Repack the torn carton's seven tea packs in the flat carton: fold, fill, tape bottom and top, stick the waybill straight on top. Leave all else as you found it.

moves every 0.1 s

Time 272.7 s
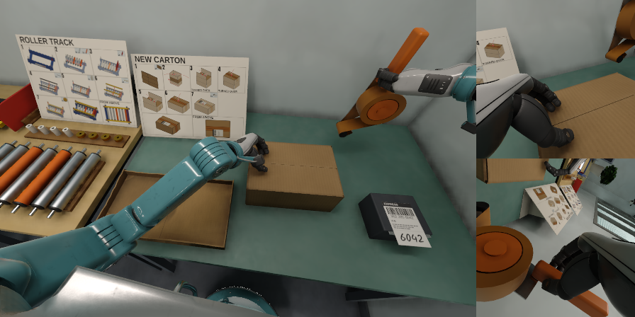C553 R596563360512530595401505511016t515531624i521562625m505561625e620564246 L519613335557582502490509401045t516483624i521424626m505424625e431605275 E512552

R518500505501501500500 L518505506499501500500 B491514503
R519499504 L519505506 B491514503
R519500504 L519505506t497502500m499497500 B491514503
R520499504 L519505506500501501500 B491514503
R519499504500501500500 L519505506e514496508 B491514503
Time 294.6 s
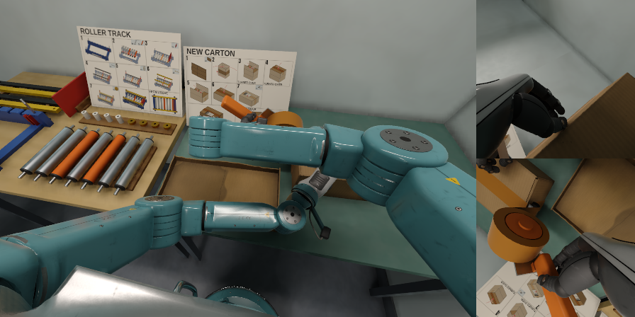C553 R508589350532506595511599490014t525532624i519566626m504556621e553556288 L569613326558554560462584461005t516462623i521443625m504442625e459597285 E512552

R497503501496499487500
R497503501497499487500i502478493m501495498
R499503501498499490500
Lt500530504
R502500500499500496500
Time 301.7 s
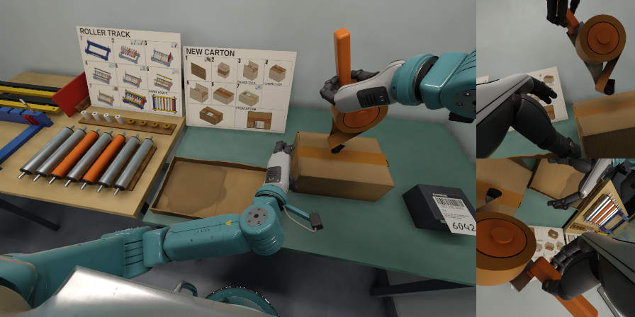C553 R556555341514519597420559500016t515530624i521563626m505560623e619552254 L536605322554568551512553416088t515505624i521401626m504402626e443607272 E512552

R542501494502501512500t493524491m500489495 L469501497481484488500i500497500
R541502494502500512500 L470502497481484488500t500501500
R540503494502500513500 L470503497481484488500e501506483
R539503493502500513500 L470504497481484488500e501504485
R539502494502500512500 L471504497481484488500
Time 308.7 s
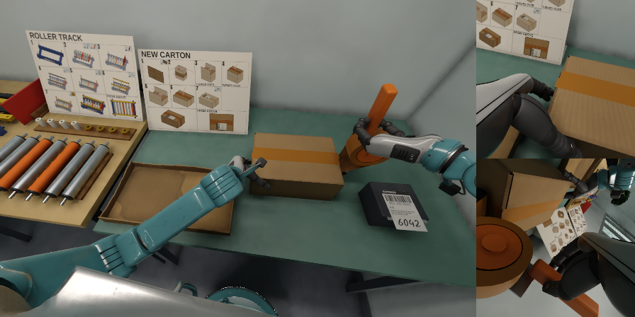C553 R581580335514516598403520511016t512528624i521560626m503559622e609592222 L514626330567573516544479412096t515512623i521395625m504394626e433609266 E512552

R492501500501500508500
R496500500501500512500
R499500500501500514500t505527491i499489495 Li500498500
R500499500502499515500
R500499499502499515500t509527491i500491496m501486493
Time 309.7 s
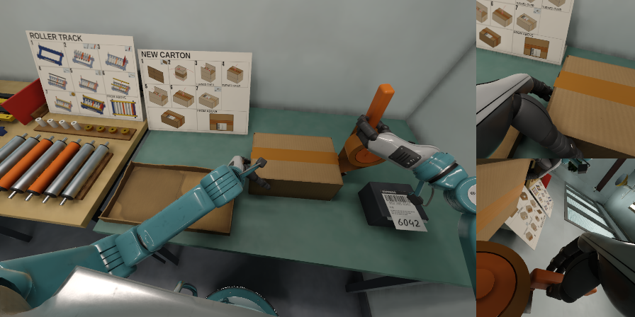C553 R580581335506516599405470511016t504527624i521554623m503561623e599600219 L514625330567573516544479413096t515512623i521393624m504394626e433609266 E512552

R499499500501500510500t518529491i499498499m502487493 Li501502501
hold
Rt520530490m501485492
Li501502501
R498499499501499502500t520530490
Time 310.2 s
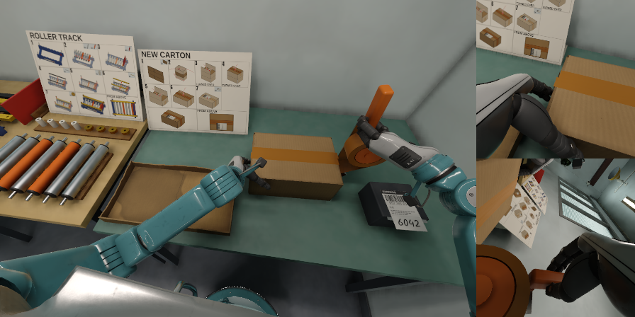C553 R580581335505515599407466511016t506527624i521555624m506562623e597602219 L514625330567573516544479413096t515512623i521394624m504394626e433609266 E512552

R497499499501499504500 Li501502501
R495498500501500505500
R494498501500500506500
R494498500500499506500t521531489i500498499m498486493 Li501503501
hold
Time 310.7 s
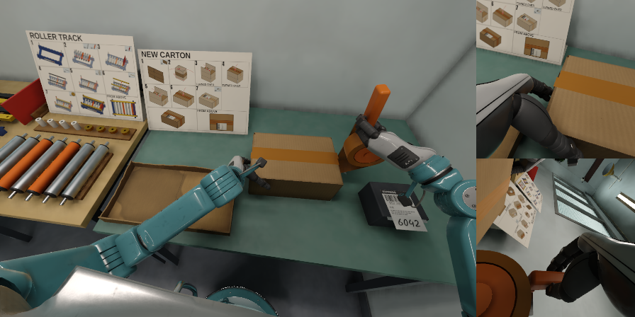C553 R579580335504515599409460510017t506527624i521555624m505563624e595603219 L514625330567573516544479413096t515512623i521394624m504394626e433609266 E512552

hold
hold
R497498500501500504500
R497498500501500505500
R497499500500500506500
R497499499500499506500
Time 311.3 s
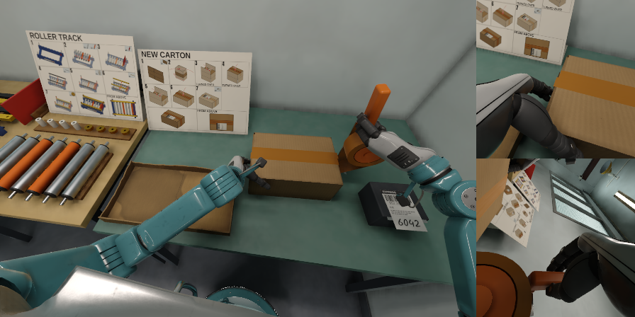C553 R579580335504515599410457510018t505527624i521555623m504564624e594604219 L514625330567573516544479413096t515512623i521394624m504394626e433609266 E512552

Rt523532489i499499500m500485493
hold
Li500504501
hold
hold
R497500500500500504500 Li501504501
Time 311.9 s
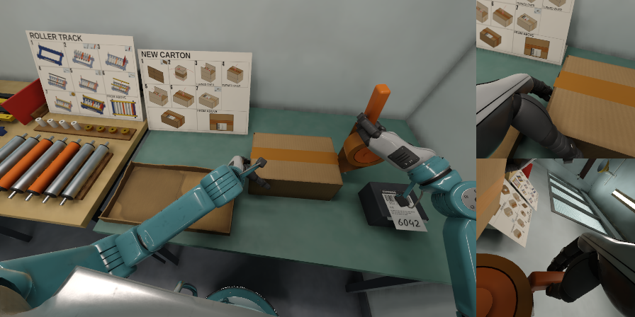C553 R578580335504514599411456510018t505527624i520556624m505564624e593604219 L514626330567573516544479413096t515512623i521394624m504394626e433609266 E512552

R497500500501500505500 Li501506502
R498499500501500505500 Li501507502
R498499499500499505500 Li501508502
R497499499500499505500 Li501509502
Li501510503
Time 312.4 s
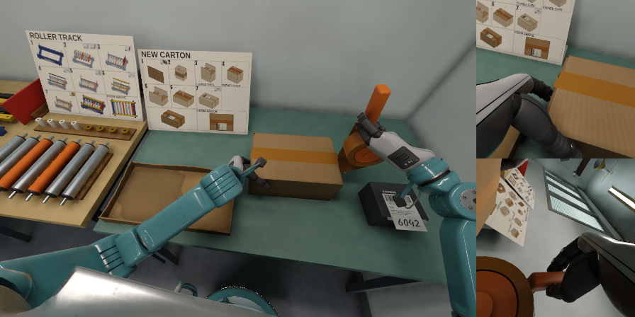C553 R578580335503514599413452510018t505527624i520556624m505564624e592605219 L514626330566573516544479413096t515512623i521396624m504394626e433609266 E512552

Li501510503
Li501511503
Li501512503
R498499500500500504500 Li501512503
R498499499500500505500 Li501513503
R497499499501499506500
R497499499501499506500
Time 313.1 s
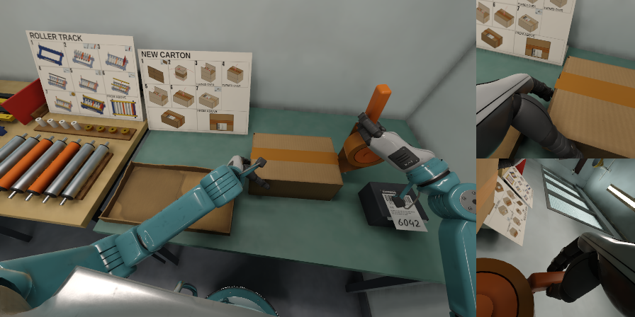C553 R579580335503514599414450510018t505527624i520556624m505565625e591605219 L514625331566573517545480413096t515513623i521398625m504394626e433609266 E512552

hold
Lt501498501
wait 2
R497497500
R497494500500499504500 Lt501497501
R497491499 Lt501496501
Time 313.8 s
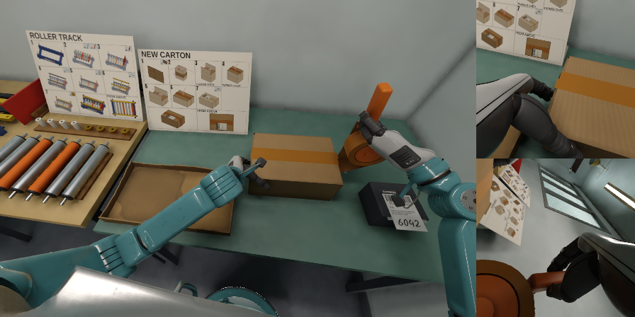C553 R579579335503514599415448509018t504527624i520555624m505565625e591605220 L514625330566573517545480413096t515514622i521398625m504394626e433609266 E512552

R496491499 Li502512502
R496492500 Lt501495502
R497492500501500504500
R498491500 Lt501494503
R498491499 Li501513503
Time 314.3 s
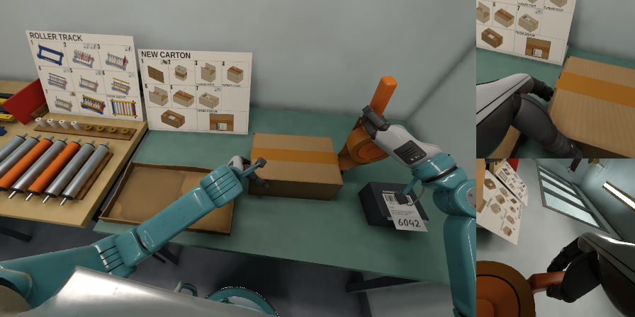C553 R579575335503513599416447509018t504527624i520555624m505565625e592604220 L514626330566573517545480413096t516511623i521399625m504394626e433609266 E512552

R497494499500499504500
Lt500498501
Li501511502
hold
Lt500498501
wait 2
R497496500
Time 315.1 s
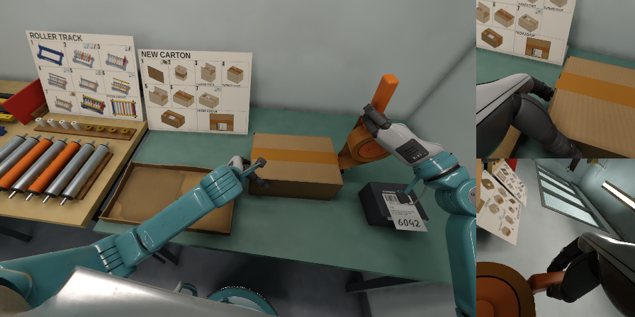C553 R579574335502514599416447509018t504527624i520555624m506565625e593604220 L514625330566573517545479413096t515513623i521399625m504394626e433609266 E512552

R497494500
R497493500t525532488i500498499m499485494 Li501512503
R498493500
R498493500 Lt501496501i501512502
R498493499
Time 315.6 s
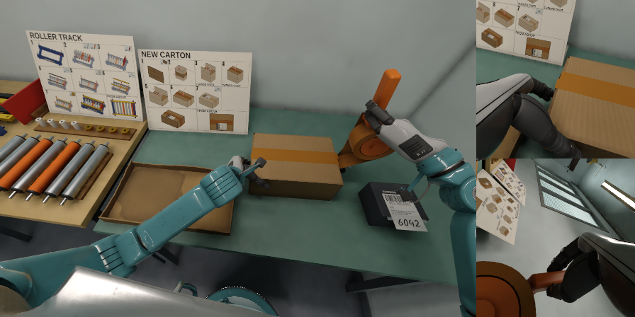C553 R579571335502514599416447509018t504527624i520555624m506565625e594603221 L514625330566573517545480413096t515511623i521399626m504394626e433609266 E512552

R497493499 Li501511502
R497493499 Li501511503
Lt501499501i501510503
Li501511502
Li501510502
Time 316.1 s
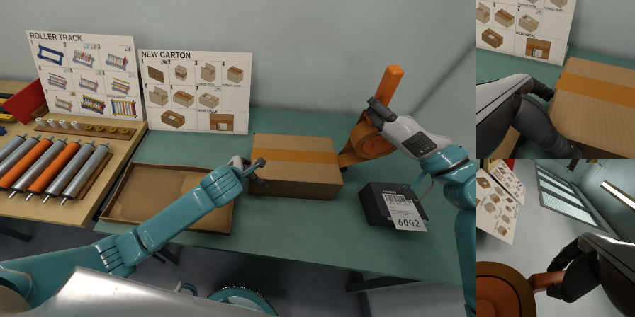C553 R579569335502513599416447509018t504527624i520555624m506565625e596602221 L514625330566573517545480413096t515511623i521400626m504394626e433609266 E512552

Lt501499500i501509501
Li501508501
hold
Li501508502
Lt501500500i501509502
Li501510502
Li501511503
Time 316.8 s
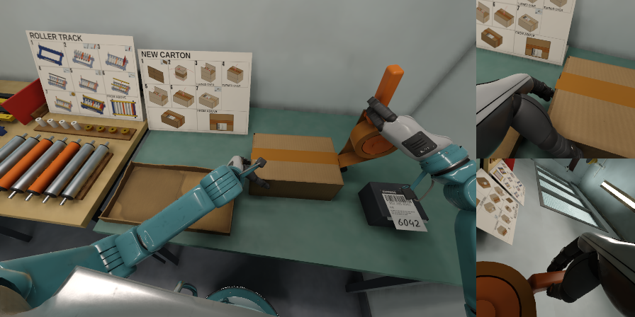C553 R579569335502513599416447509018t504527624i520555624m506565625e596602221 L514626330566573517545479413096t516511623i521400626m504394626e433609266 E512552

Li501510502
hold
Lt500499500
Lt500498500
hold
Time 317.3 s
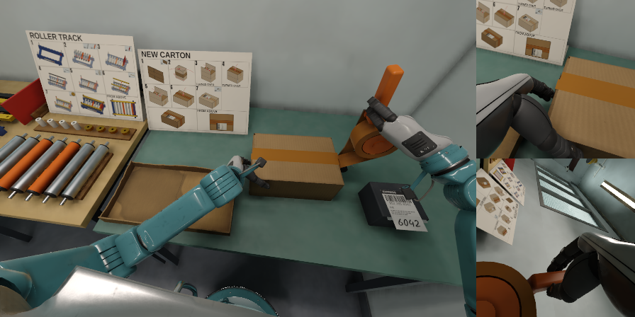C553 R579569335502513599416447509018t504527624i520555624m506565625e596602221 L514626330566573517545480413096t516511623i521401626m504394626e433609266 E512552

R498499500500500499500 Lt500497500i501510502
R498499500499500492500 Lt500497500
R498499500498500486500
R498499499498500484500 Li501510502
R498499499498500483500i500495498m499483492
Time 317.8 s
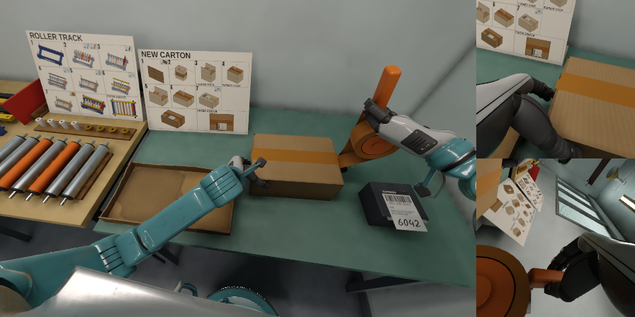C553 R579569335505515599407465511019t509528624i520558624m506565625e602598222 L514626330566573517545479413096t515510622i521400626m504394626e433609266 E512552

R498499500498500483500t519531488i500494498m499482491 Li501510502
R500499500498499483500
R503499499499499483500
R506500499499500483500i499492498m500484493 Lt501498501
R511500498498500483500t513530488
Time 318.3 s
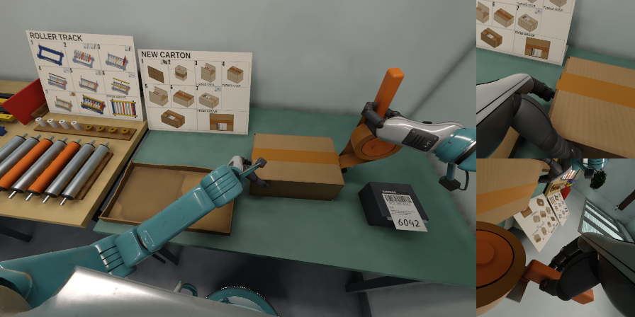C553 R581570335511516598401502511017t519528625i521559625m504561624e611590223 L514626330566573517544479413096t515510622i521401626m504394626e433609266 E512552

R516499498498500485500
R520499499499500489500t507528489i499490496m500487493
R523499500500500493500t503527490i500488495 Lt501497500
R527499501500501498500 Li501508501
R529500502500501502500t498525491
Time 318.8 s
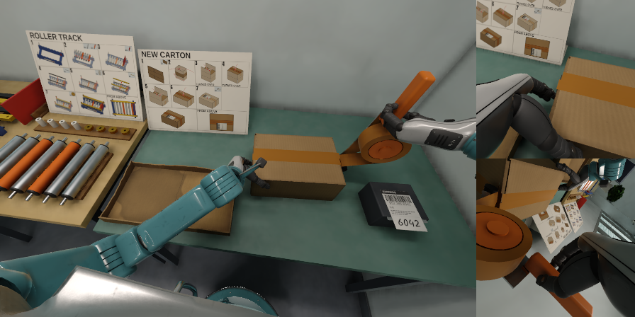C553 R591570335513516598402517510014t527531624i521561625m503558622e617583222 L514626330566573516544479413096t516510622i521403626m504394626e433609266 E512552

R530500502500500503500
R524500501501500503500t494524491 Li500507502
R512499500t492524491
Li500506501
Rt490524491 Li500503500
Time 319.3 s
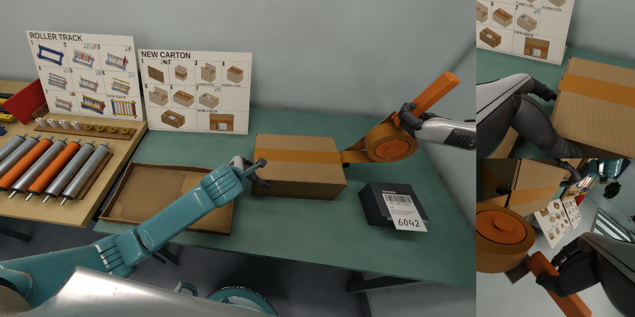C553 R601570335513516598401513511013t528531624i521562625m503556621e618582221 L514625330567573516544479413094t516509622i521406627m504394626e433609266 E512552

Rt489524492 Li500500499
Rt488524492m502491495 Li500499500
Rt487524491 Li500501500
R500500500
Rt487525490m500490494 Li500499500
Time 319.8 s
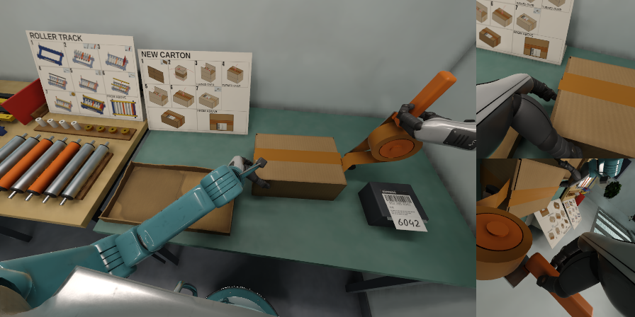C553 R601570335513516598401513511014t525530624i521561625m505557622e617582221 L514625330567573516544479412095t516509622i521405627m504394626e433609266 E512552

Li500498499
Rt487525490i500488496
hold
Rt487525490 Li500495499
Lt500499500i500494499
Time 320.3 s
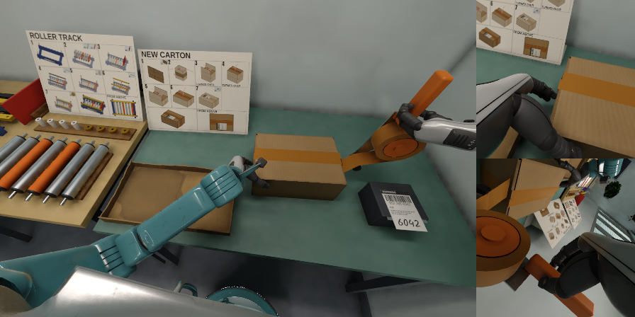C553 R601570335513516598401513511015t521530625i521561625m504559622e617583221 L515625330567573516543479412096t516508622i521401626m504394626e433609266 E512552

R499499499500500499500t487526490m501488494 Li500494499
Li500495499
R500499500
hold
Rt490526490i499490497
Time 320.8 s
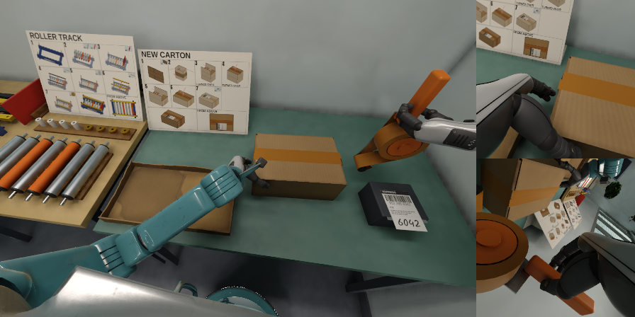C553 R601570335513516598402514511016t517529625i521560625m504559622e617582221 L514626330567573516544479412096t516508622i521394624m504394626e433609266 E512552

hold
hold
hold
hold
hold
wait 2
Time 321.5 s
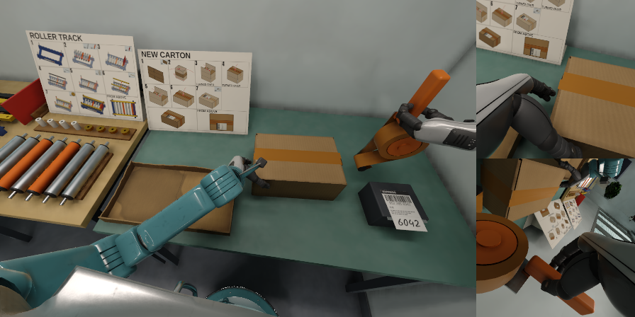C553 R601570335513516598402514511016t515529625i521561625m504559622e617582221 L514625330567573516544479412096t516508622i521394624m504394626e433609266 E512552

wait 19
Lt501499500
hold
hold
hold
hold
hold
hold
R504496500500499499500
R509492500500498498500
R512489500500497498500
R512489500500496498500
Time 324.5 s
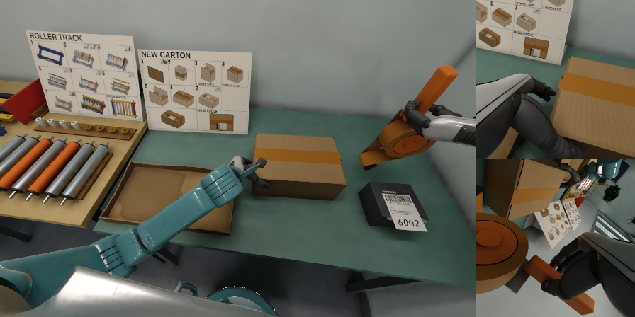C553 R604568335511516598401515508016t515529625i521561625m504559622e619581222 L514626330567573516544479412096t516508622i521394624m504394626e433609266 E512552

R511490500500497498500
R510490500500497498500
R507493500
hold
hold
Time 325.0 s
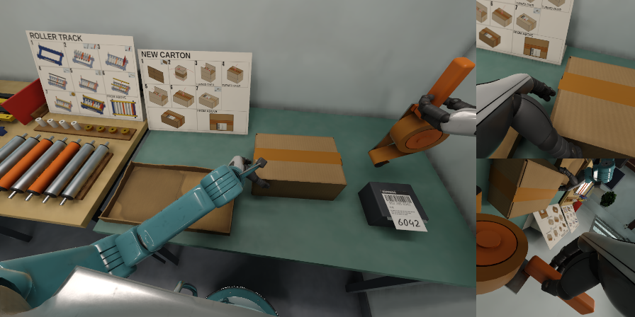C553 R608564335506516598402517504016t515529625i521561625m504559622e620578224 L514626330567573516544479412096t516508622i521394624m504394626e433609266 E512552

Lt500499500
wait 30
Lt501500500
hold
hold
hold
hold
hold
hold
hold
hold
hold
Rt494526490
hold
hold
hold
hold
hold
hold
hold
hold
hold
R490494501500501500500t495519494i500493498m501492497 L500500497500496500500t500494502i500504501m500504499e503501499
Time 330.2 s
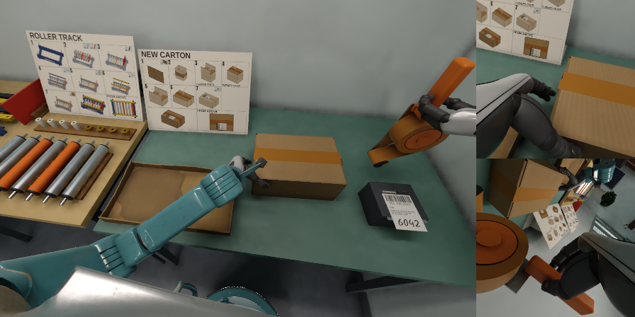C553 R608564335507516598402517504016t515529625i521561625m504559622e620578224 L514626330567573516544479412096t516508622i521394624m504394626e433609266 E512552

R480488502t496514496i500495499m501495499 L501500494500492500500e506502498
R476485501500502501500t497511497i500497499m501497500 L502500492500491500500t500495502m500504500e507501497
R476486501t498508498i500497499m500498500 L502500492500491500500t500497501e508501497
R476486502501502501500t498506498i500497499m500499500 L501500492500491500500t500501500e509502495
R477487502t498504499m500499500 L501500492500491500500t499504500e511503493
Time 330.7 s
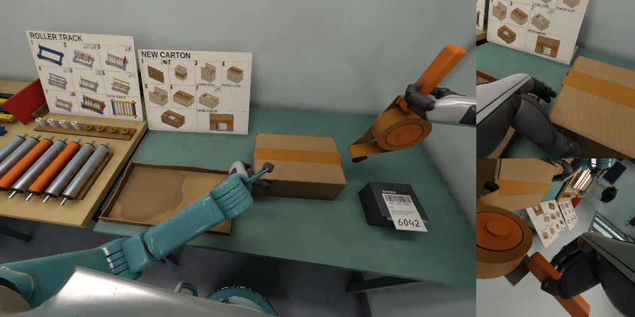C553 R597558336509516598401516507018t516529625i521564626m504561624e621577227 L515626327564573525555479419090t516503624i521398625m504398625e436610264 E512552

R479488501500501501500t498503499i500496499m500500501 L502500494500492500500t499505500
R483490501t498503499i500497499 L503500496500493500500
R490493501 L505500501
R496497500500500500500t499503499 L508500505
Rm500501500 L511500511500501500500
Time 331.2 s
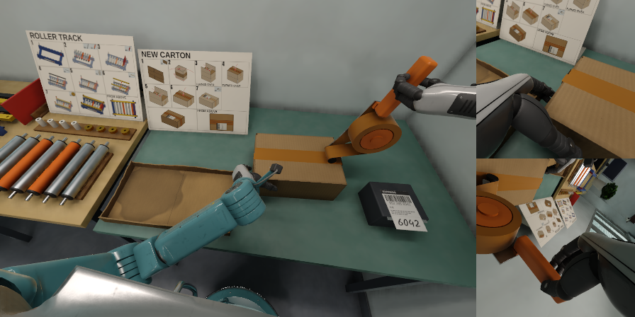C553 R589554337511516598401514508020t516528625i521565626m504561625e620576230 L517626326561573532564479426095t515508624i521398625m504399625e442610263 E512552

L513500514500503500500
Rt498503499 L515499516500504500500
R500500500 L517500518500504500500t501500500
L518500518500504500500e512493517
L517499518500504500500
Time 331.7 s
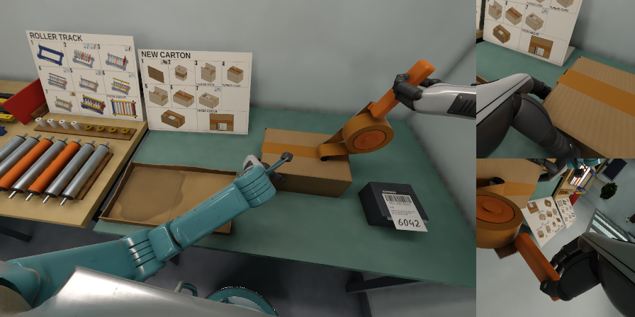C553 R589554337511516598401514508021t517527624i521565626m504562625e620576230 L525626334562573529560479423096t514509624i521397625m504399625e448608270 E512552

L517499518500504500500t502499501i501502501
L517500518500504499500
L517500518500504500500
L517500518500504500500t502498501i500503501e509487519
L518500518500504500500e506484524
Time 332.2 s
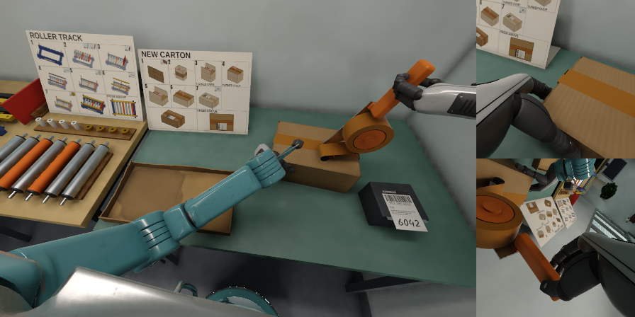C553 R589554337511516598401514508021t517527624i521565626m504562625e620576230 L535626344564573523553479418096t514509624i522397625m504399625e455602278 E512552

L517500518500504500500t503498501e506483524
L517500517500504500500e507483523
L517500517500503500500t501498501i500499500e508481522
L517499518500503499500e510480520
L517499518500504500500e512479518
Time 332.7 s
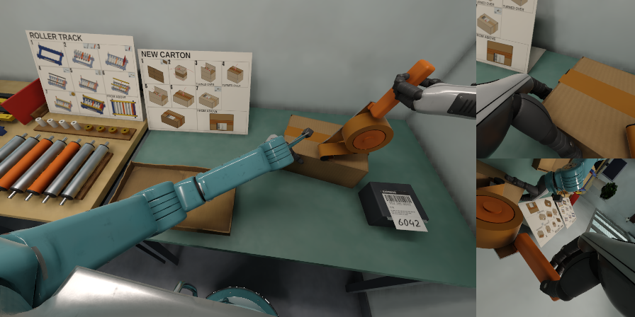C553 R589554337511516598401514508021t517527624i521565626m504562625e620576230 L543626352566573519548479415096t514509624i521398626m504399625e459593290 E512552

L517500518500504500500e513478516
L516500517500503500500e514479514
L509500510e509487508
L503499503
hold
